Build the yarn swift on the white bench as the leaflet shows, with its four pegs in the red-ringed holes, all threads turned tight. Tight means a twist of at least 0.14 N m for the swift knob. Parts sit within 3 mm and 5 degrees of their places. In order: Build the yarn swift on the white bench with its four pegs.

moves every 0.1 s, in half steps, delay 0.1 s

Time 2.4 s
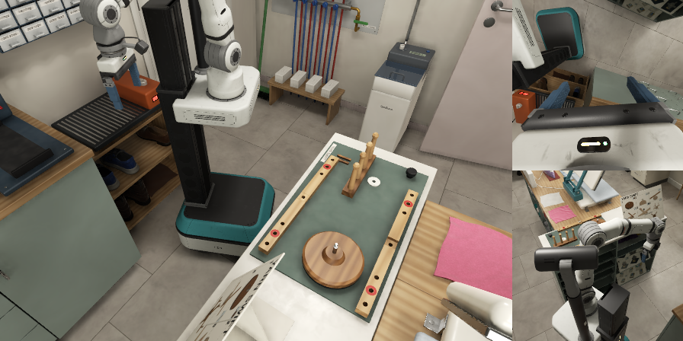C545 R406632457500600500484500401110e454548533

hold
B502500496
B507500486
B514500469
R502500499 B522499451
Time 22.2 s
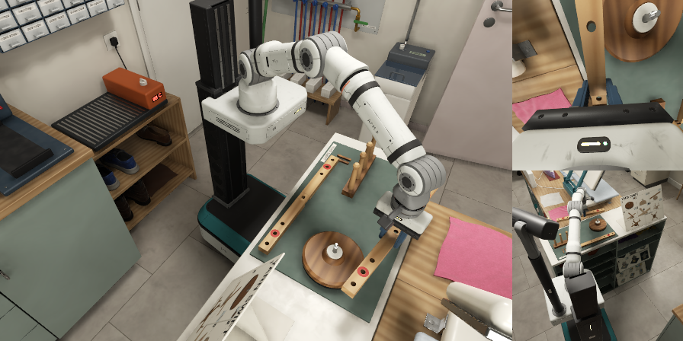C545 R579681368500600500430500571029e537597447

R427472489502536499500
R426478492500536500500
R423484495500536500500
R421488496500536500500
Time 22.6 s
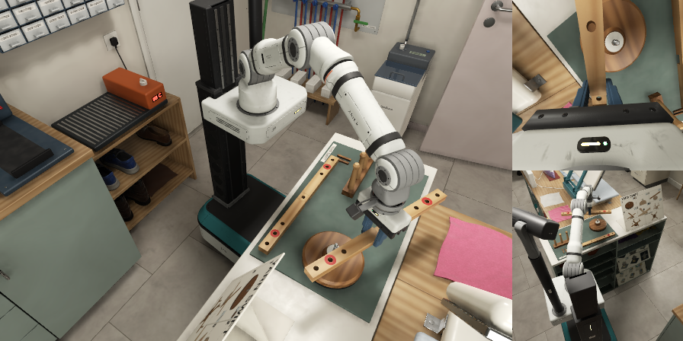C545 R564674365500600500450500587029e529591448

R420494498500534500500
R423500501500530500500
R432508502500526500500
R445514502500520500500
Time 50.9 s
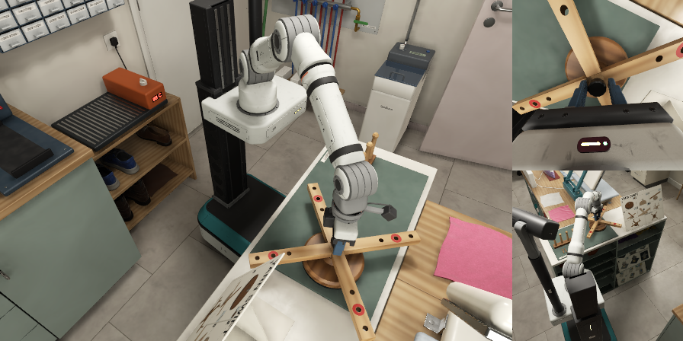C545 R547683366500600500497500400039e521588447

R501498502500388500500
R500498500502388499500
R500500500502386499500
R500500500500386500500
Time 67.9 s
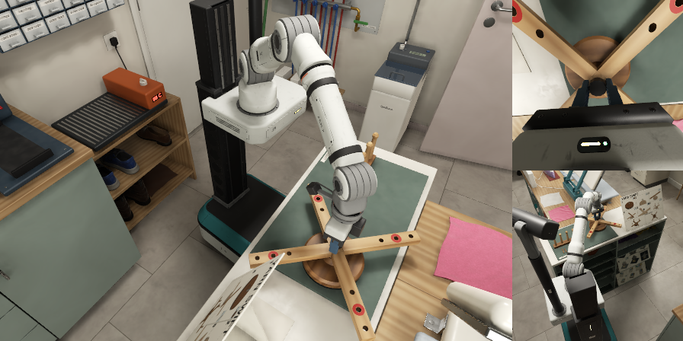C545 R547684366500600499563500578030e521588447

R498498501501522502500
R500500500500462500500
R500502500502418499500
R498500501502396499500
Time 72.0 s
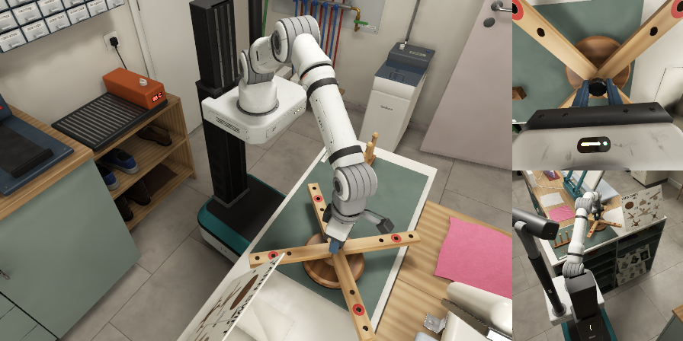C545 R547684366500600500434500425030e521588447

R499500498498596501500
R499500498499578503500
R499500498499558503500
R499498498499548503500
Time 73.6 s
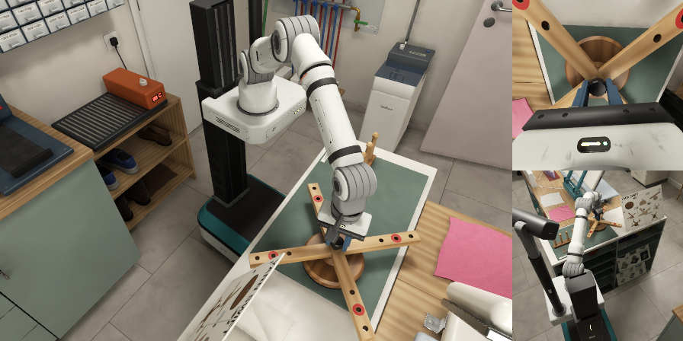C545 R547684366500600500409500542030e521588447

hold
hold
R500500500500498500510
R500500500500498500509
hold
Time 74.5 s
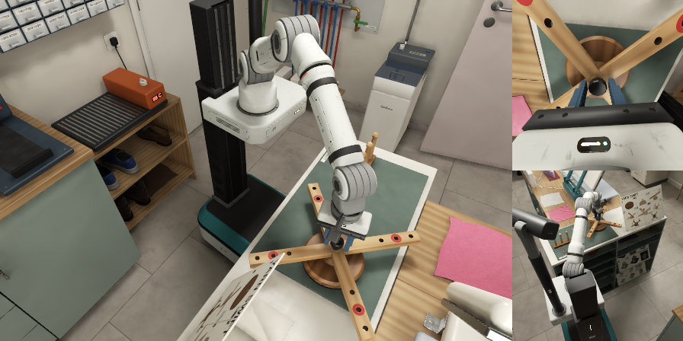C545 R547683366500600500408500539039e521588447

R515442533493476503500
R521444550491468504500
R524452557489462504500
R525462559488462502500
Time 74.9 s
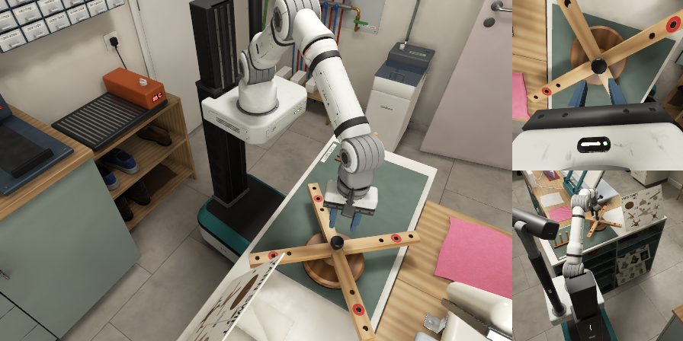C545 R550671374499600494402500520039e521578456

R524470557490462502500
R521476556489462500500
R521480554489462500500
R519482555489464500500
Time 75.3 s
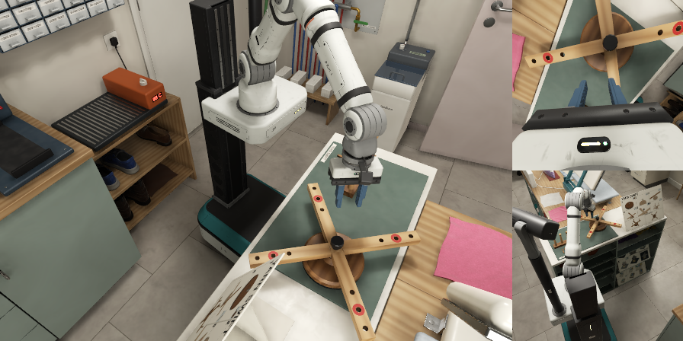C545 R555666386501599485400500492039e521567469

R520486557489464498500
R520490557489462498500
R518492557490462495500
R518494557490462495500
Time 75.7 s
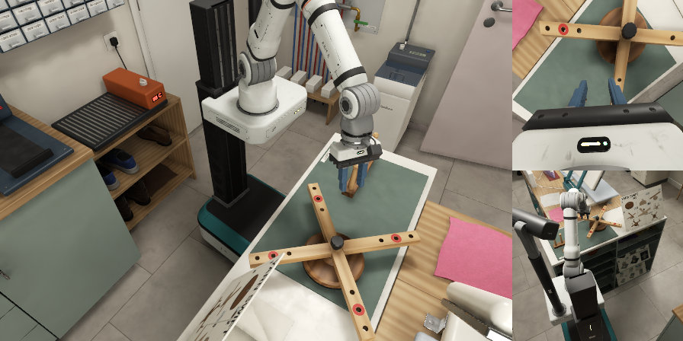C545 R559663399509597477407500462039e518557483

R517498560490462495500
R517502562490462495500
R518506564491464493500
R516512565493464492500
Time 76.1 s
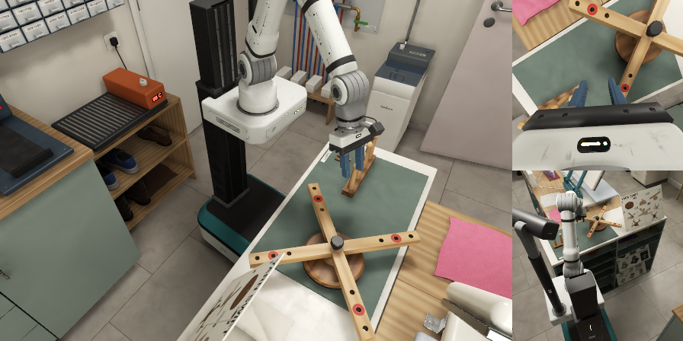C545 R562663410518595474419499441039e516554491

R513518568493462492500
R513526568493464492500
R509534558493468494500
R506538545496474495500
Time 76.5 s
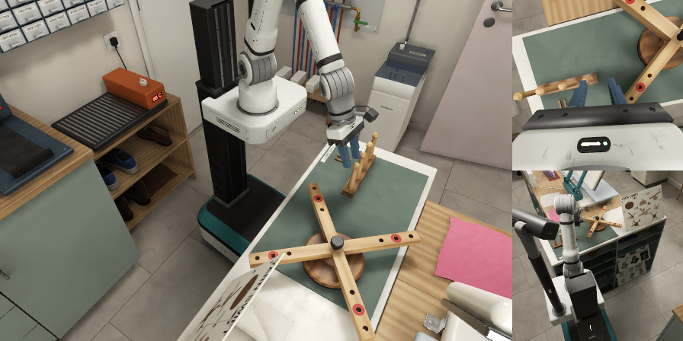C545 R565669426531592475439499421039e513551498

R504534526498482494500
R503526514499488496500
R502516506
R501510502500496500500
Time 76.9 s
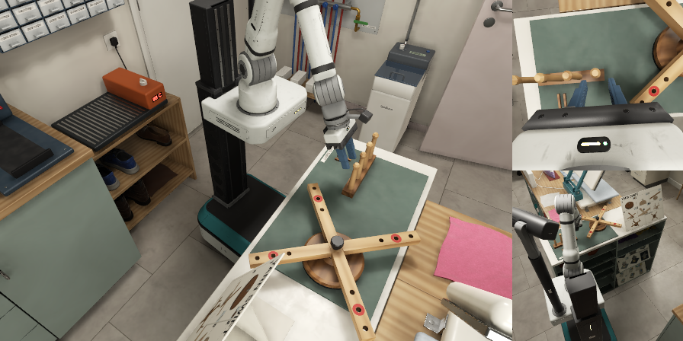C545 R565674429535591477447499415039e514551496

hold
hold
hold
R509520495500502500500
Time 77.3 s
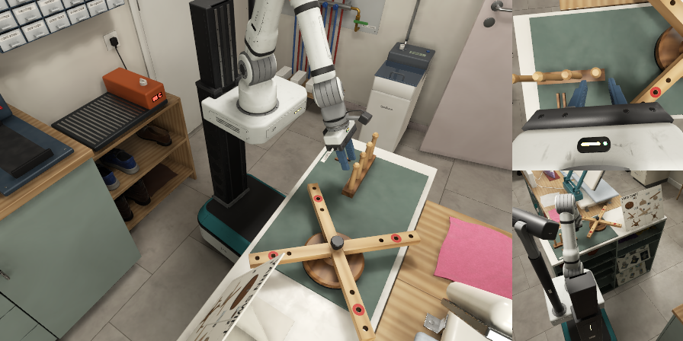C545 R565675429536591477447499415039e514552496

R520542490
R525554486
R523550487
R515538490499502498500
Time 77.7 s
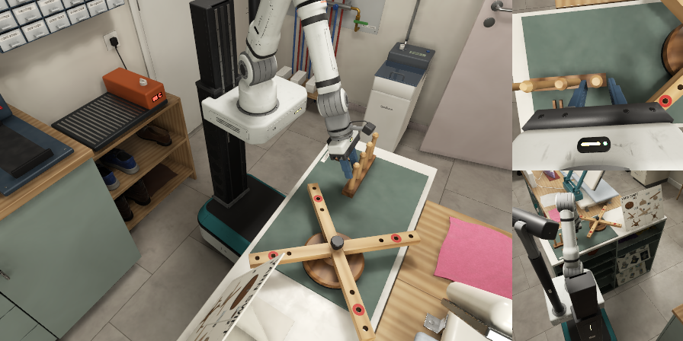C545 R570685427535591477447499415039e520556487

R510526494499502498461
R506514498
R502506499
hold
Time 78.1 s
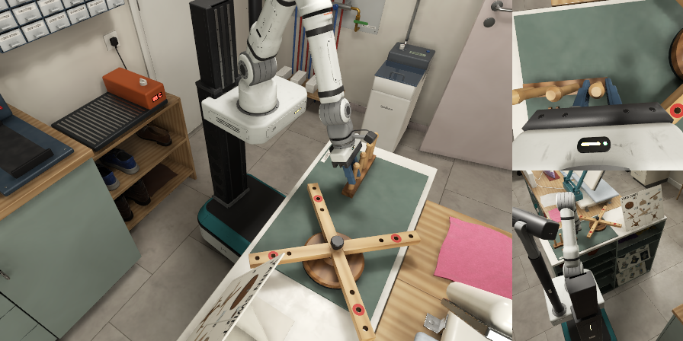C545 R571688426536590477446500416023e523558484

hold
hold
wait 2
R502478499
R501456497
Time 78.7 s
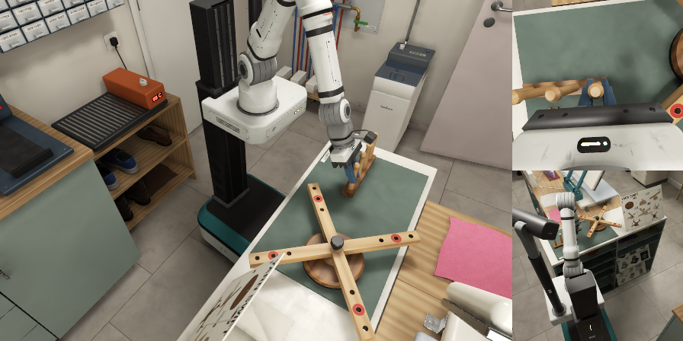C545 R571689426536590477446500416015e523558484

R499446498
R496450491
R493458466500504500500
R488462436500506500500
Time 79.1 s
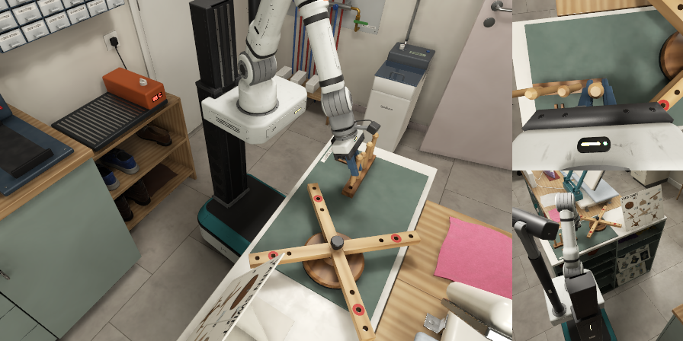C545 R571678425536590476446499416015e518554490

R483468410500510500500
R481472394500514500500
R479476388500516500500
R478480386500516500500
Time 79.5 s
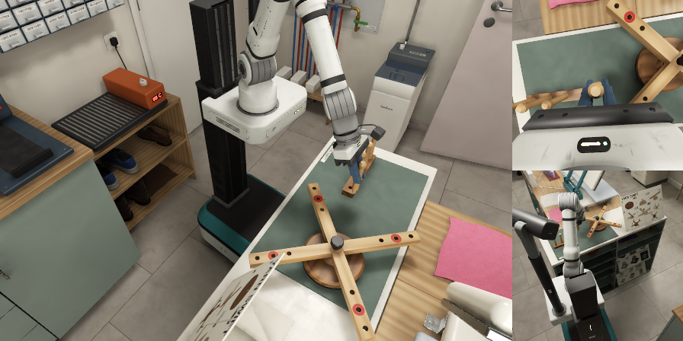C545 R569672408534590474440500420015e517556485

R478482386498516501500
R478484386498516501500
R479484388498518501500
R478484386500518500500
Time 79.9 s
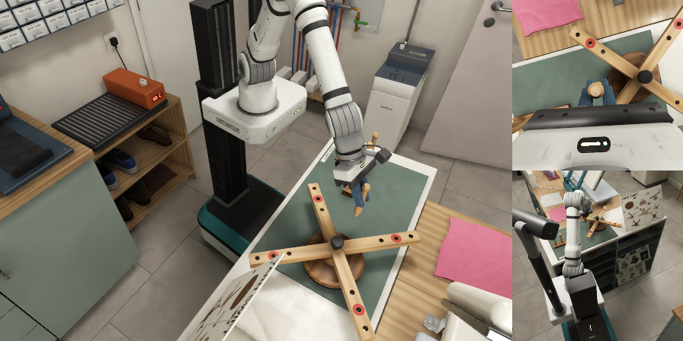C545 R564668381530591470430500428015e518565470

R478486386500518500500
R478488386497518499500
R478490386497518499500
R478490386498516501500
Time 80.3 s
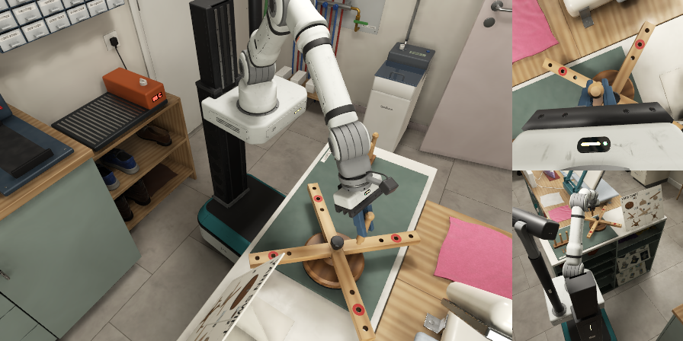C545 R560665360527591467423500437015e518573460

R479492388498514501500
R481496394498512501500
R483500410497510499500
R485506427497508499500
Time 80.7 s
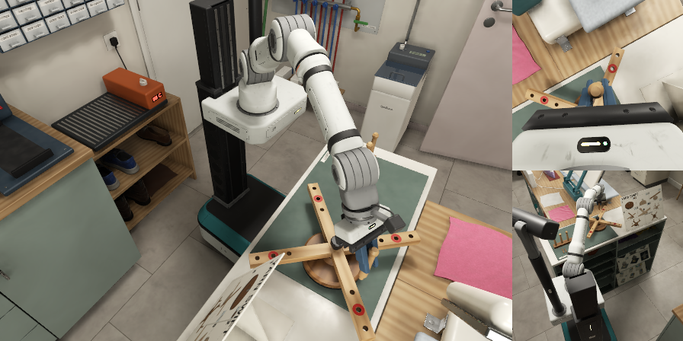C545 R556664337523591465416499445015e519590445

R492510450497506499500
R494516468500504500500
R497516486
R499516496
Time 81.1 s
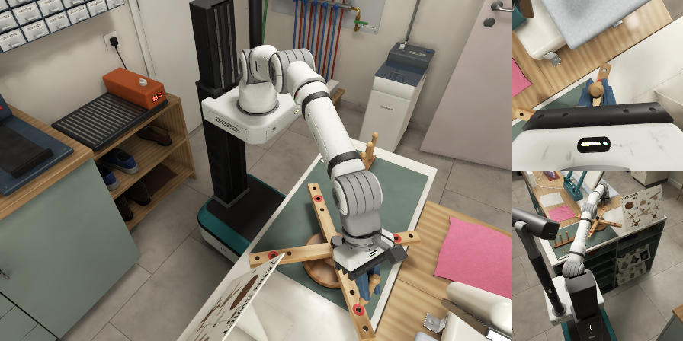C545 R554666325521590463414500449015e519605437

R500510500
hold
hold
hold
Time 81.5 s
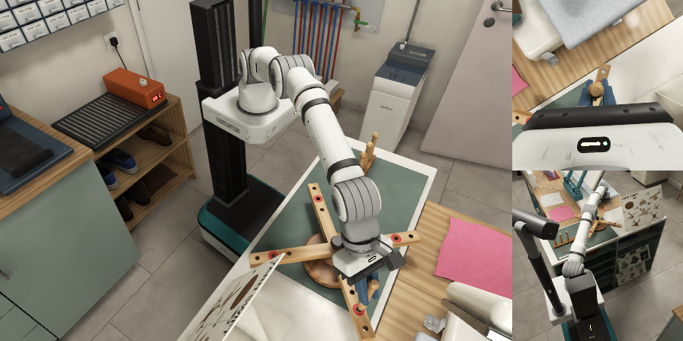C545 R554668325521591463414500449015e519606436

hold
R500500500
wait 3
R499502503
R497504503
R495506504
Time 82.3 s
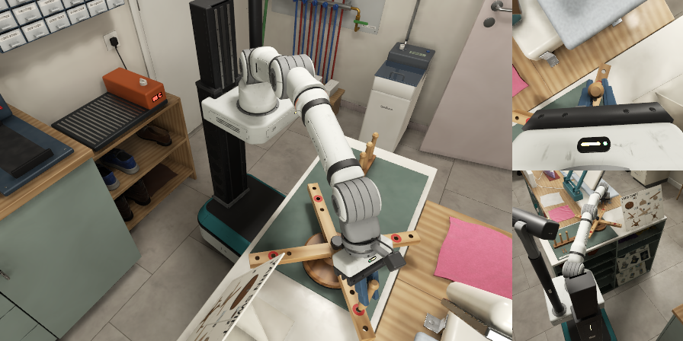C545 R554669325521591463414500449015e519606436

R496508501
R498510501
R500512500
R500510500
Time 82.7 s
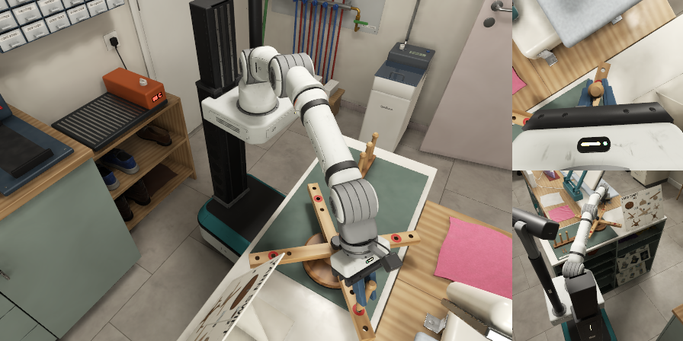C545 R554671325521591463414500449015e519606436

R500510500
R500510500
R501512502
R501510502
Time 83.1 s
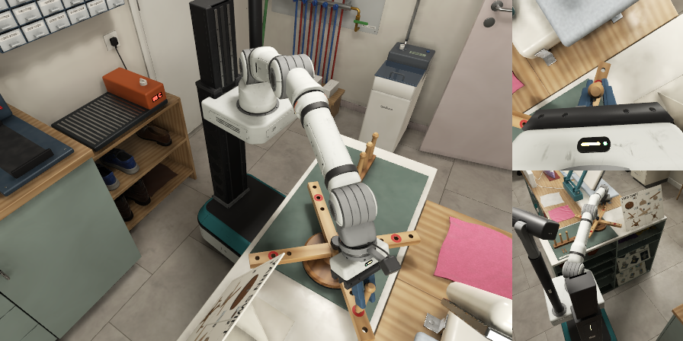C545 R554673325521590463414499449015e519606436

R499510503
R499512503
R500498500500500500500
R500490500500500500500
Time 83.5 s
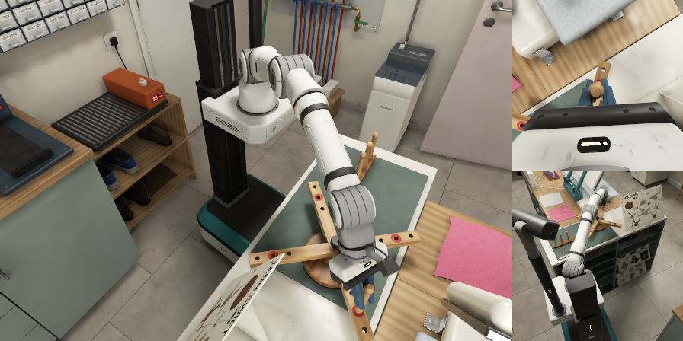C545 R554675325521590463414499449015e519606436

hold
hold
hold
hold
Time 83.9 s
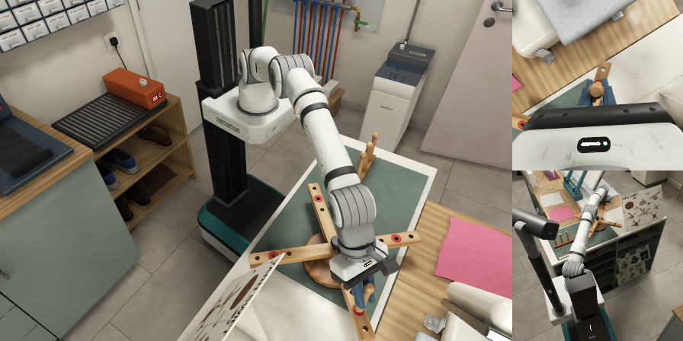C545 R554674325521590463414499449015e519606436

R500500500
R499504498
R499508498
R500508500
R500508500
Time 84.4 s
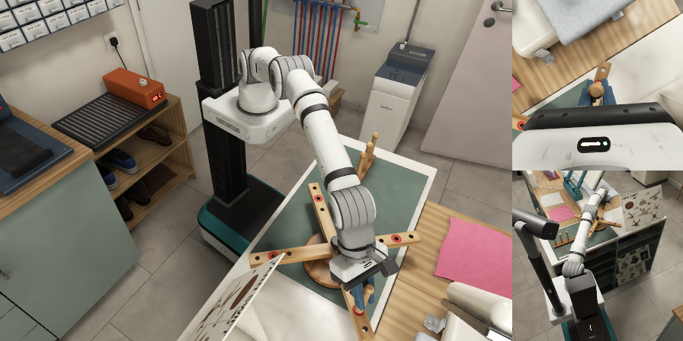C545 R554675325521590463414500449015e519607436

hold
hold
hold
R500500500500500500524
hold
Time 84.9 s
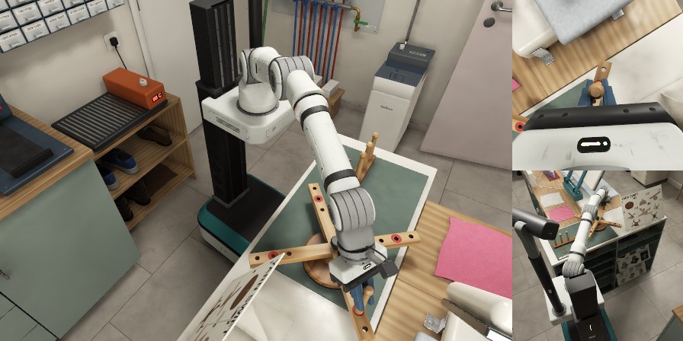C545 R554676325521590463414499449015e519607436

hold
hold
hold
hold
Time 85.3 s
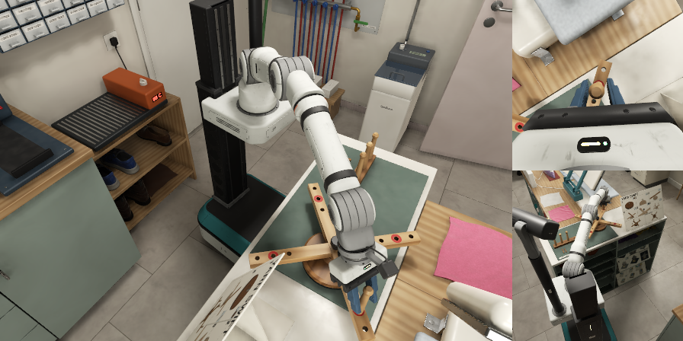C545 R554676325521590463414499449039e519607435

R498496501
R496478506
R494458513
R488454526
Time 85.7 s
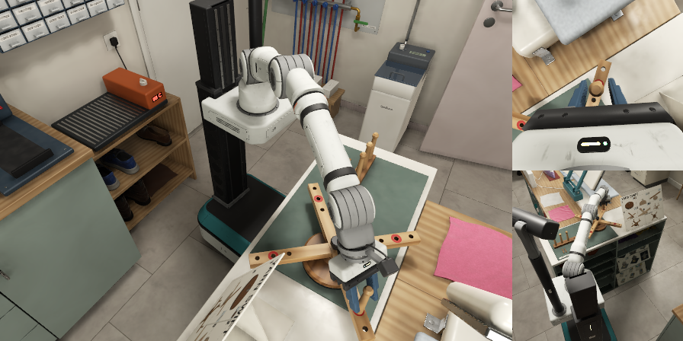C545 R553673325521590463414500449039e519606436

R486464542
R483476568500496500500
R483484594500492500500
R487492612500490500500
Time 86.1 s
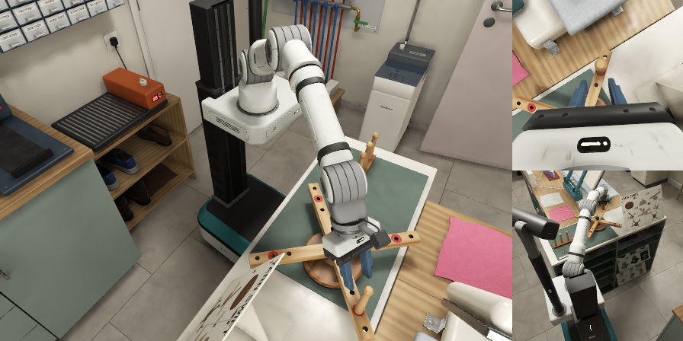C545 R550666339522590463415499447039e515586447

R495496615503490501500
R505498614503488501500
R509498614502486499500
R514498615502486499500
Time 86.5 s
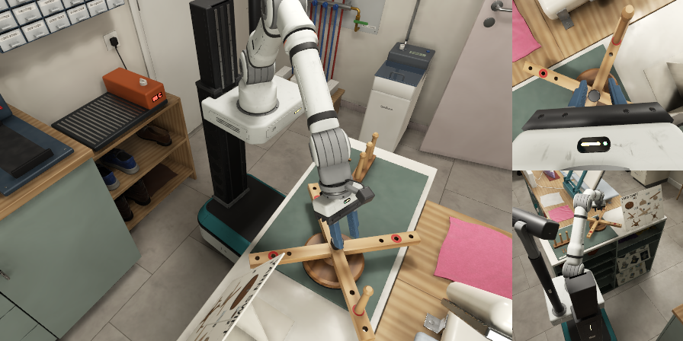C545 R549666360525590465419499441039e514572459

R518498613501484502500
R524498613501484502500
R528498611502484499500
R529498611502484499500
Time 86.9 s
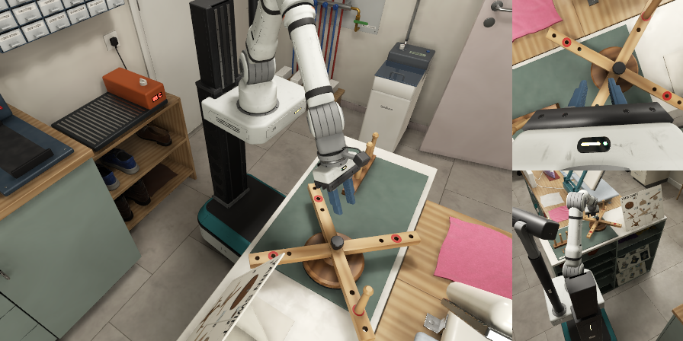C545 R552665384528590467426499433039e512561474

R533498609502484499500
R538498610503484501500
R539500607503484501500
R541502607500484500500
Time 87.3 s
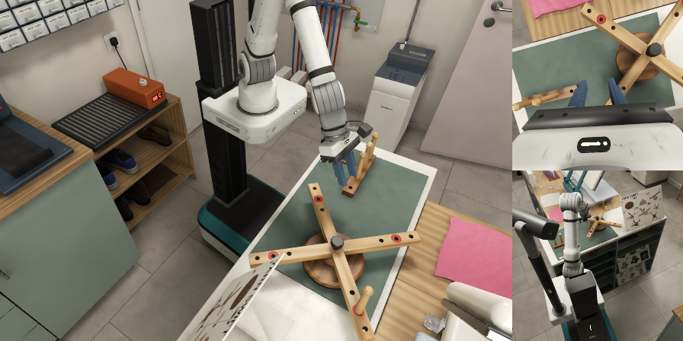C545 R559665407531590471434499425039e512554489

R544504605500486500500
R546510604502488499500
R546518598502488499500
R541526579502490499500
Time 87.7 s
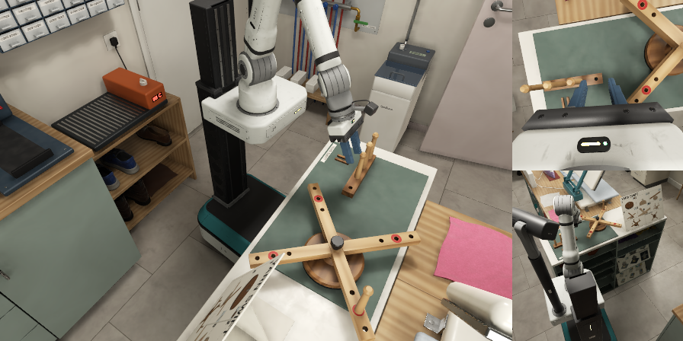C545 R568667430534590474442499419039e512550501

R533532558502492499500
R520532535
R509526518500496500500
R502516506
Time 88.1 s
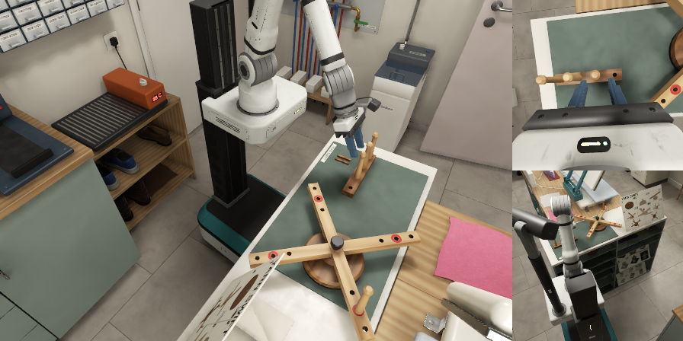C545 R573673440535591476446499416039e515550503

R501510502
hold
hold
hold
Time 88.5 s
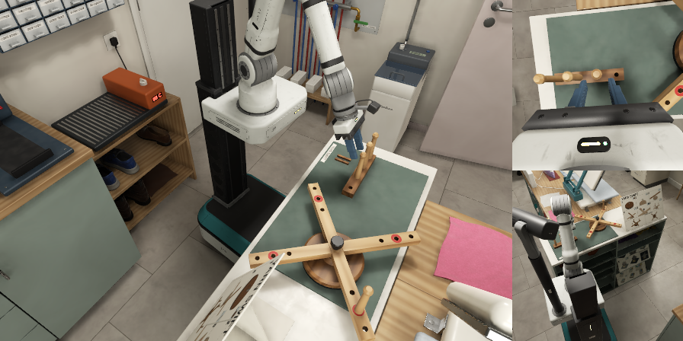C545 R574675441536590477446499416039e516550501

R509520495
R517542489502500499500
R521556488
R519552488
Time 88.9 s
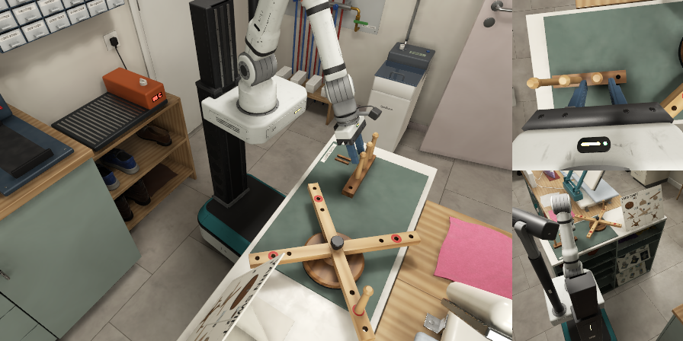C545 R576681440536591477446500416039e519552497

R514540492
R510526494500500500461
R505514496
R501506497
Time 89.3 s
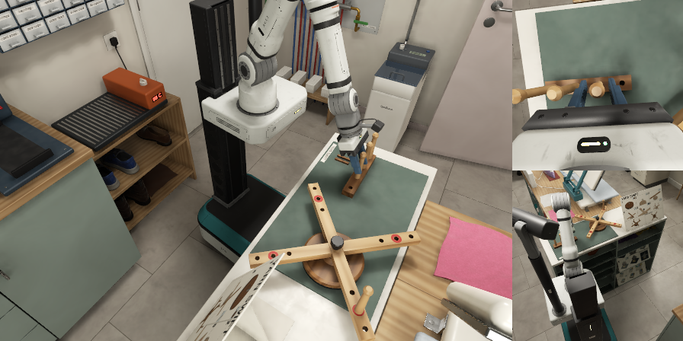C545 R579688438536591478446500416039e526556490

hold
hold
hold
hold
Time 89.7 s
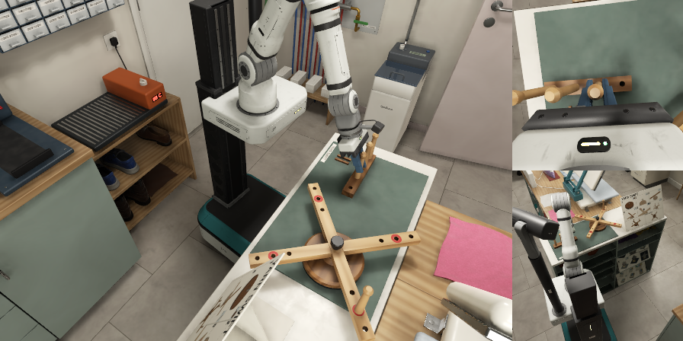C545 R579689438536591478446500416016e526557489

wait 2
R500476500
R500454500
R497444499
R493450492500502500500
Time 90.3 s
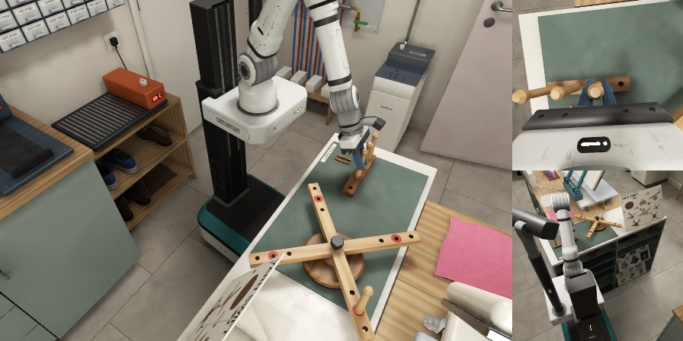C545 R579684438536591478447500416015e524555492

R476454471500504500500
R455458449500506500500
R435462431500506500500
R424468420500508500500
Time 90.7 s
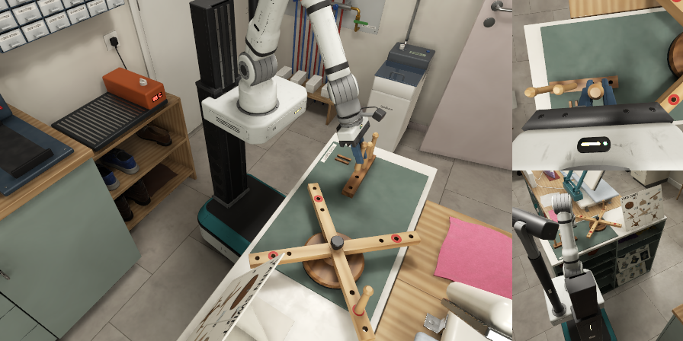C545 R574674432535591477444500417015e517552496

R420476415500510500500
R420480413498512501500
R420482413498512501500
R420482413499512503500
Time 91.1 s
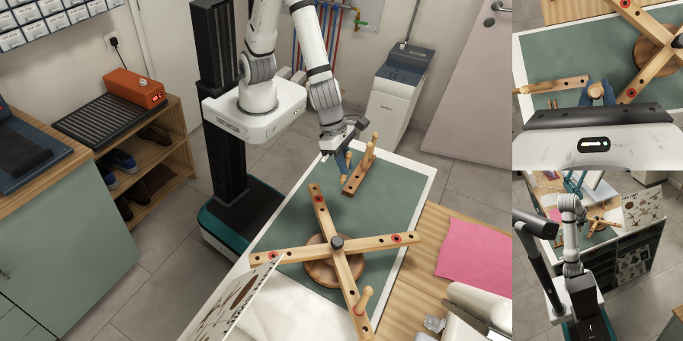C545 R558669414534590474439501421015e511552492

R420484413501512502500
R420486413500512500500
R420488413500512500500
R420488415498512501500
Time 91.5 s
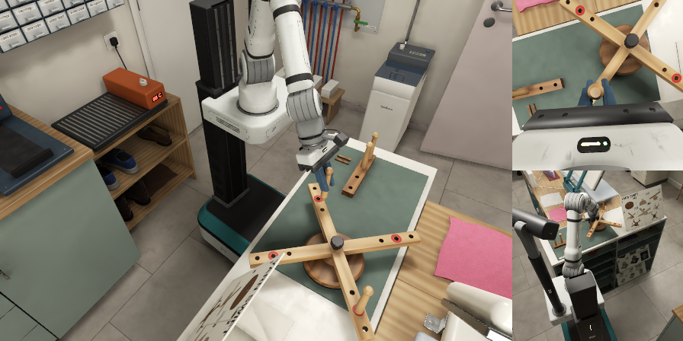C545 R542665396532591472433501426015e506555484

R420492415498510501500
R418494414498510501500
R419496416500510500500
R422498419500510500500
